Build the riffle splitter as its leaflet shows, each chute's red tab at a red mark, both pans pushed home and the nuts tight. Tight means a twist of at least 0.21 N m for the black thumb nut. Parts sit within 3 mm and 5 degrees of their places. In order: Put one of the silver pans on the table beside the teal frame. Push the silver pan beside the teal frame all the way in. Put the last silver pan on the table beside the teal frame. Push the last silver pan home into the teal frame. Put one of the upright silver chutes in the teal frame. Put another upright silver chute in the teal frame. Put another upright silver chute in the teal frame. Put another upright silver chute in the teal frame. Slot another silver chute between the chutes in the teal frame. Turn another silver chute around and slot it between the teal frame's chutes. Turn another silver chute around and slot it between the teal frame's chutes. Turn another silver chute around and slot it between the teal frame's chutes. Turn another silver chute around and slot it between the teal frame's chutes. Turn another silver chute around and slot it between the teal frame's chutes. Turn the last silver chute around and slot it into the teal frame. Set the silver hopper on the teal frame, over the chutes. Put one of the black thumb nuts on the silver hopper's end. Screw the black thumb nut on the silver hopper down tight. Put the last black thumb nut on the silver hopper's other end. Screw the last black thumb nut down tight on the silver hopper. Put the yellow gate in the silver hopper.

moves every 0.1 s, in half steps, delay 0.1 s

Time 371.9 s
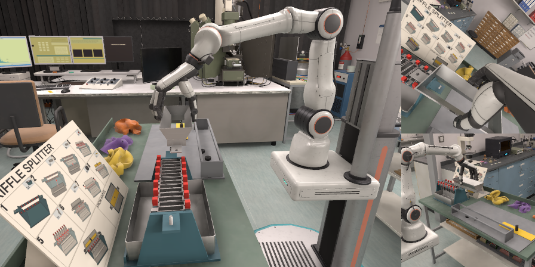C520 R482569469506600502400506492087t522501676i530610678m505610678r483612673l462624656e613489496

R503496391
R503496391497498499500
R503496391
R503498391497496499500
R502498394
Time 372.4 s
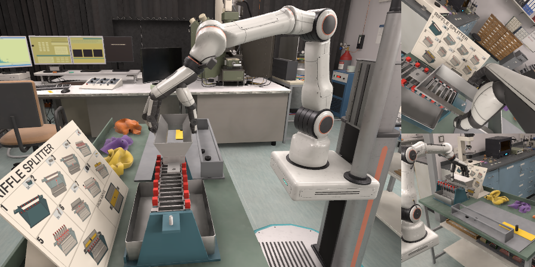C520 R483569438506600502401506491087t522501676i530610678m505610678r483612673l462624656e605490491

R504496392
R502496394
R502498396498498501500
R503500405t498528500m501492498r500495499
R504510440
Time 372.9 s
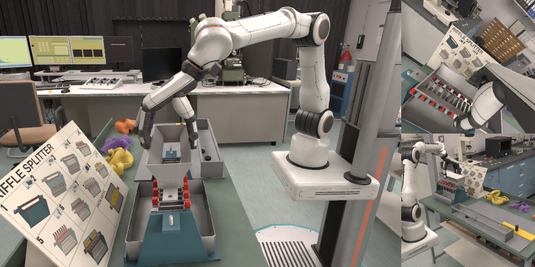C520 R483569409505600502401506490087t522501676i530610678m505610678r483612673l462624656e595494480

R503520479
R502514499
hold
hold
hold
